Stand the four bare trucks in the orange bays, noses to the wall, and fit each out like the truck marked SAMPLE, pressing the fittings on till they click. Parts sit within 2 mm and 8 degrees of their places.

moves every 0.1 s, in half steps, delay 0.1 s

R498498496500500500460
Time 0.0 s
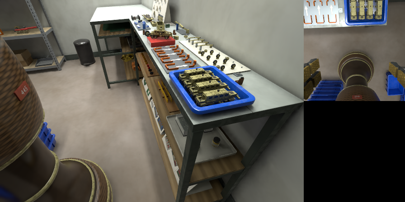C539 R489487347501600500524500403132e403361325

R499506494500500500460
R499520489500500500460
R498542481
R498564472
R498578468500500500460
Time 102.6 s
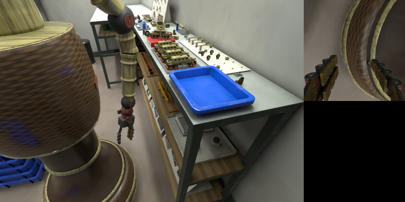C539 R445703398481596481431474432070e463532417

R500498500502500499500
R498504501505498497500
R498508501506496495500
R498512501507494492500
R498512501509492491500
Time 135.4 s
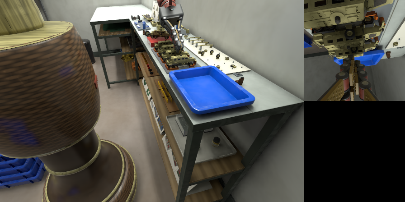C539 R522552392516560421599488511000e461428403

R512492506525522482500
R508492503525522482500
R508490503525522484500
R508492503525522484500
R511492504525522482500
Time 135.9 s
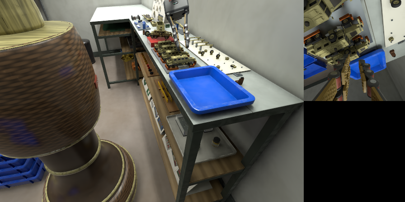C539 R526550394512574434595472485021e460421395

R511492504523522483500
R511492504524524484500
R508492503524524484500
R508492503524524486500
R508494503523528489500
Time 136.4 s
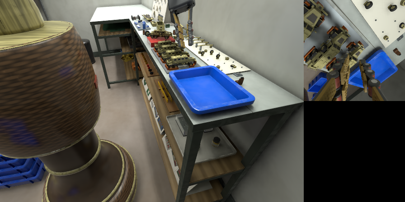C539 R529549395511586450584464458021e458415388

R511494504523530493500
R512494503522530496500
R510494502522530496500
R508494503521530497500
R510494502521530497500
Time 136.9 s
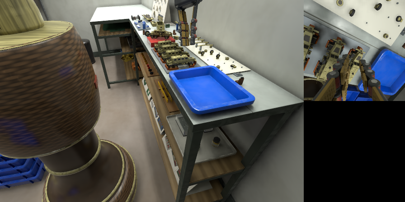C539 R531548396505594465568471432021e459413383

R510494502522530494500
R510494502522530494500
R508494503522530496500
R510494502521530497500
R510496502521530497500
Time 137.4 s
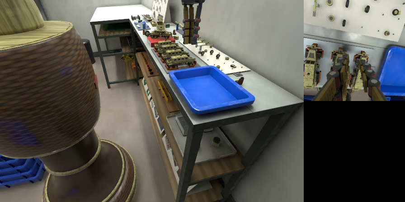C539 R535547398501599486541486410021e460411376

R508496503521530499500
R508496503521532501500
R510496502520532504500
R511498504520530508500
R511498504519530511500
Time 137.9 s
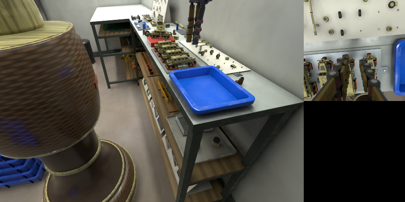C539 R538547399498600504513505401021e463411371

R510500502519530511500
R509500500519530511500
R508498503517530512500
R511496504517532512500
R508500503519532511500
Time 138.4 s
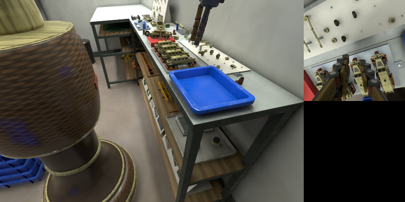C539 R541548400491597522483521404021e468414366

R510500502519530511500
R508500503519530511500
R508498503517530512500
R508500503518530514500
R508500503517530516500
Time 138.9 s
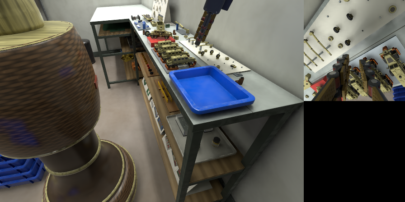C539 R544548401489591541453532417021e473418361

R508502503516526519500
R511500504515524522500
R511502504516524524500
R511500504516524525500
R509500505515524526500
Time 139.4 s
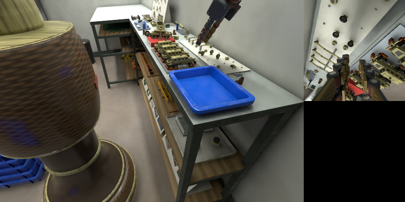C539 R547550403483581557429530437021e481425357

R509500505514524524500
R506502504514524524500
R506504504516522524500
R509502505516522524500
R509502505515524526500
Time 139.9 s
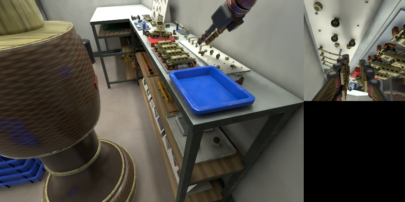C539 R550551404479567571411517457021e488433353

R507506506515524526500
R507510506513522523500
R504520503510516515500
R501524502507510510500
R498516501
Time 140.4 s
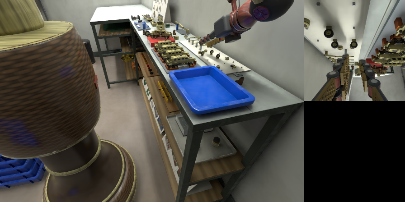C539 R552555405481554582403502476021e493442350

Re501524502
hold
hold
R498510501
R498524501
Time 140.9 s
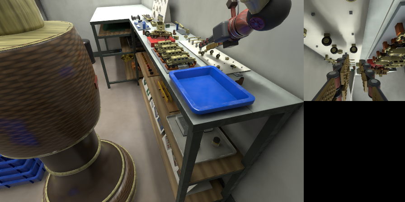C539 R552557405481554582403501477021e492443350

R498528501
R500518500
R497508499
hold
hold
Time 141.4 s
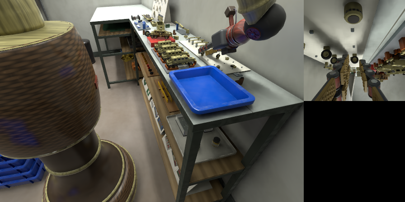C539 R552563405481554582403501477021e494448350

R498496501500500500486
hold
hold
hold
hold
R497496499
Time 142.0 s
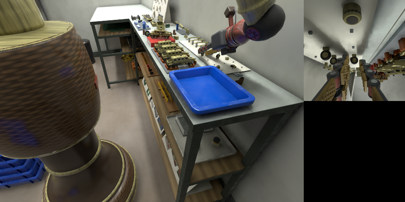C539 R552563405481554582403501477016e494448350

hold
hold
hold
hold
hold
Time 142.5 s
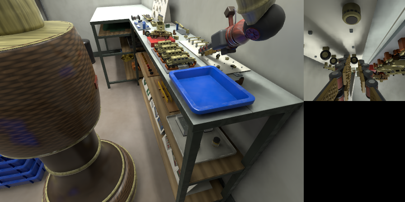C539 R552563405481554582403501477015e494448350

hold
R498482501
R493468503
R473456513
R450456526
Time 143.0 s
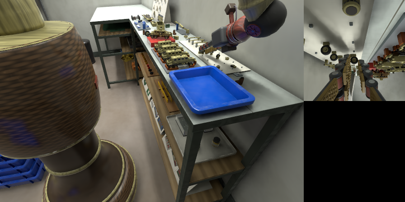C539 R551559406481554582403501477015e491442351

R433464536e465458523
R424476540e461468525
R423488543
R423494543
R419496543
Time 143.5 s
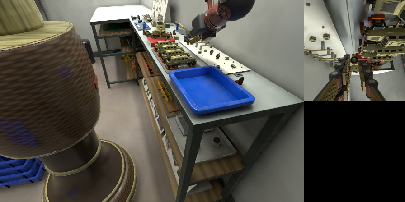C539 R532552416482554582403501477015e480431357

R418496541
R432494534500500500500
R454496524
R477498511
R494496501
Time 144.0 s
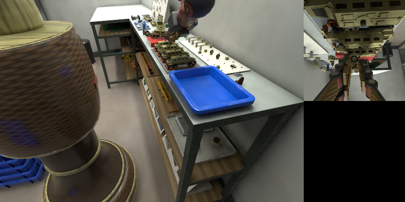C539 R515552426482554582403501477014e473426361

R498496496
hold
R497498499502500499500
R497498499505500497500
R496502497506498495500
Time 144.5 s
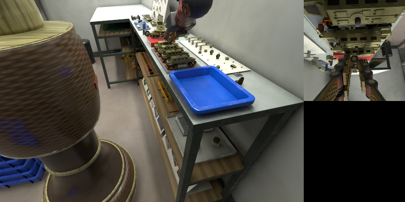C539 R515552426481553583403502477014e473427361

R498514496
R499524498
R499520498502500499500
R499508498
R499500498
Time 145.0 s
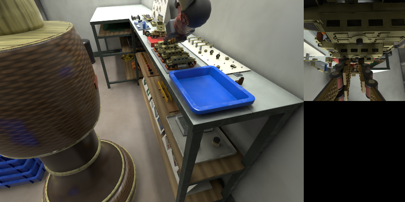C539 R515557426482551584403504476014e475431361

R497500499
hold
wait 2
R499496498500500500510
R499496498500500500506
hold
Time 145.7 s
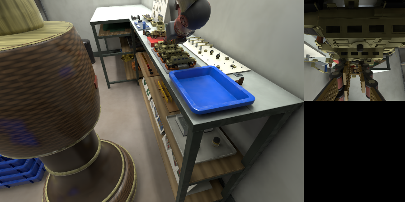C539 R515558426482551584403504476014e476431361

hold
hold
hold
R497498499
hold
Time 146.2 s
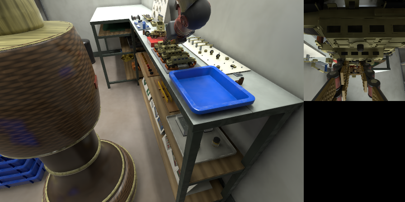C539 R515558426482551584403504476020e476431361

R499494498
R500486500
R505482502500500500489
R508488503
R507496501
hold
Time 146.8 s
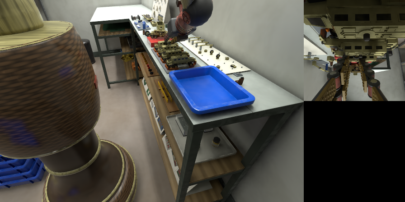C539 R516556427482551584403504476018e475430361

hold
R497496499502500499491
hold
hold
hold
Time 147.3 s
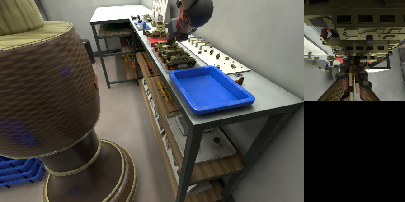C539 R516556427482551584403504476000e476431361

R499498498
R499502498
R497508499
R496516500
R493522499
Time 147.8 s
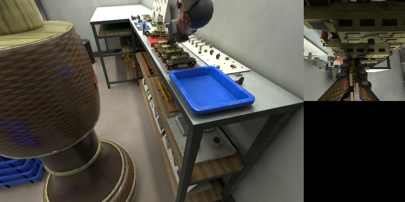C539 R517557427482550585403505476000e477432362

R493522499
hold
hold
R496498500497500499500
R501476497500500500500
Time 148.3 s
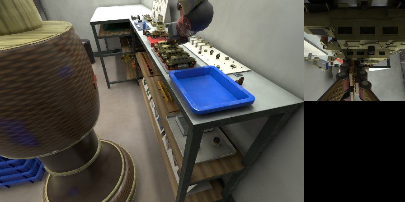C539 R517557426482549585403505476000e477433361

R518464491500500500500
R538464482497500499521
R560476472
R576490464498500501500
R588498461496500502500
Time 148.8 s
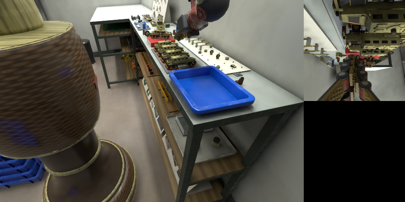C539 R529551421482550585403504476001e481432358

R590496462496500502500
R590496462496502502500
R586498462
R584506462497502499500
R577514466496502500500
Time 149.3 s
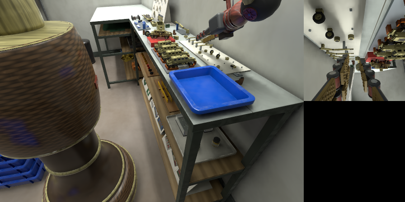C539 R554552411481552583403502477021e492442353

R554520479
R528522489
R507514497
hold
hold
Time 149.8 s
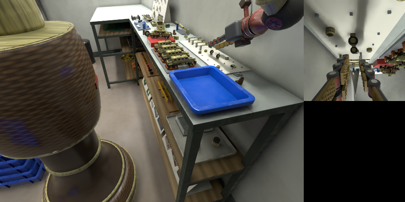C539 R563557408481553583403501477021e497450351

hold
hold
R498498501
R498498501
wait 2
R498510501
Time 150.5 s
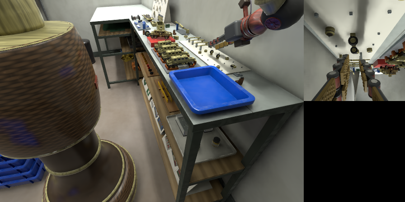C539 R563557408481553582403501477021e497450351

R498522501
R497526499
R497518499
R497508499
hold
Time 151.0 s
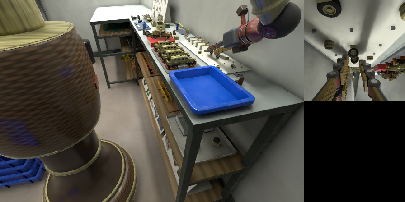C539 R563563408481553583403501477021e498454351

hold
R498496501498500501487
hold
R498496501500500500500
hold
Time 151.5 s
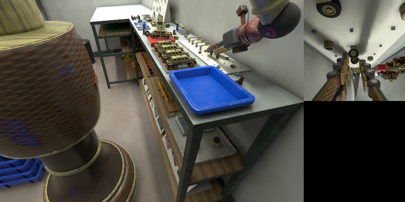C539 R563563408481554582403500477021e498454352

hold
hold
hold
hold
hold
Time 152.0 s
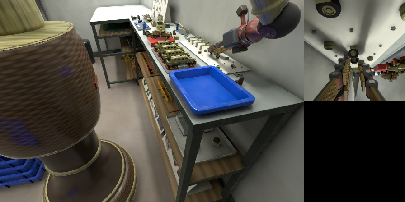C539 R563563408481554582403501477015e498454351

hold
hold
hold
R497482499
R491468500
R468456502e480468500
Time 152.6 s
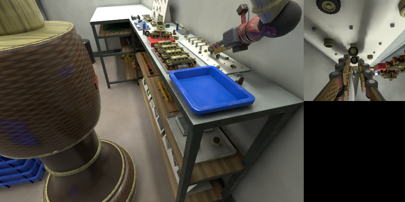C539 R562560408481554582403501477014e497451351

R440456504
R420464505503500501500
R411476504
R409488503
R409492503503498501500
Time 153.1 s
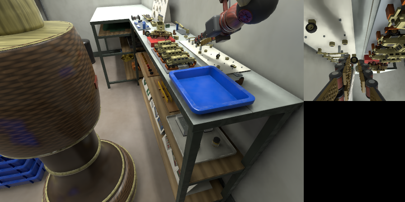C539 R542552409482553583402501478014e486436352

R404496503
R402498504503500501500
R419498503
R444496502
R473496499501498502500
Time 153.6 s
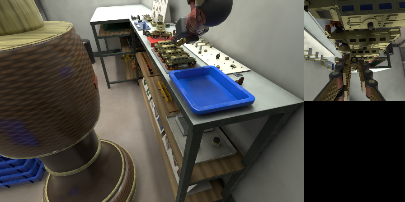C539 R520552410483551584402501479014e476428352

hold
R499498498
hold
hold
hold
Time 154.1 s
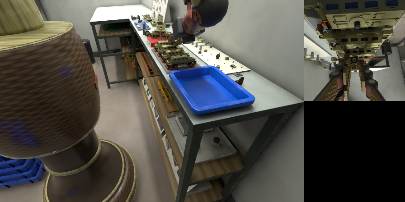C539 R519552410481551584402501478014e476428352

hold
R499496498
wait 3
R497514499
R497528499499500498500
R497526499
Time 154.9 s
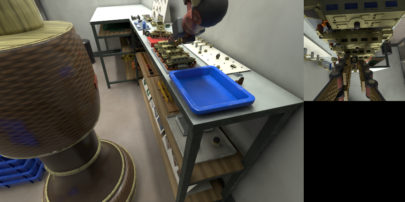C539 R519555410481551584402501478014e478430352

R500510500
R497502499
R497500499
hold
hold
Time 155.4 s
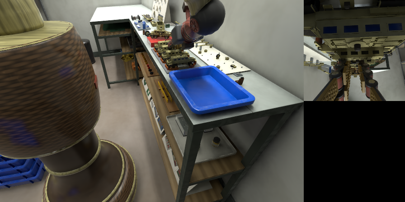C539 R519558410482551584402501478014e478432352

hold
R497498499500500500510
R497498499500500500506
hold
hold
hold
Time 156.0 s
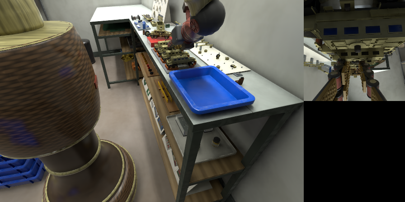C539 R519558410482551584402501478024e478432352

hold
R498492501
R502484504
R504482505500500500489
R508490503
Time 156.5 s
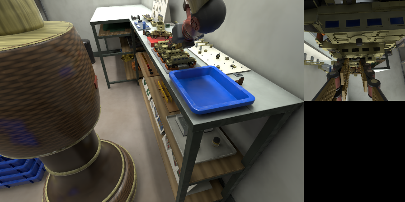C539 R519556410482552584402501478017e478430352

R507496501
R504498500
hold
hold
R497496499502500499490
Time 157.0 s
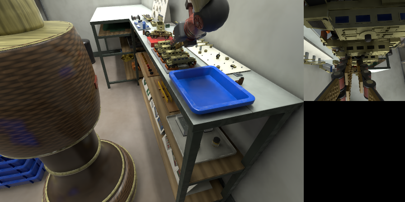C539 R521556411482552584402501478010e478431352

hold
hold
hold
hold
hold
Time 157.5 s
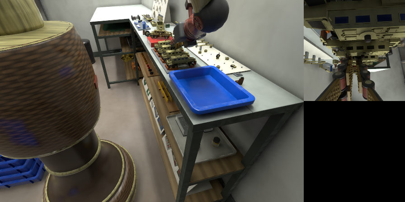C539 R521556411482551584402501478000e478431352

hold
hold
R497500499
R497506499
R496512502
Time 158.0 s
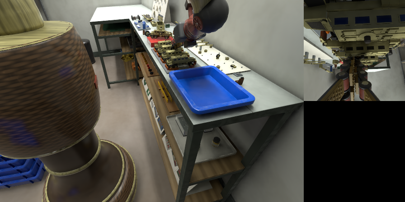C539 R520557411482551584402501478000e479432352

R495520503
R492522502
R492520502e498516505
hold
Re495512504
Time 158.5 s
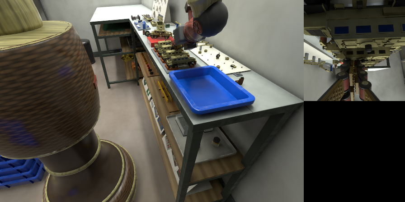C539 R521557411482549585402502478000e480433352

hold
R493518503
hold
R495506503
R497484499497500499500
R514470493500500500500
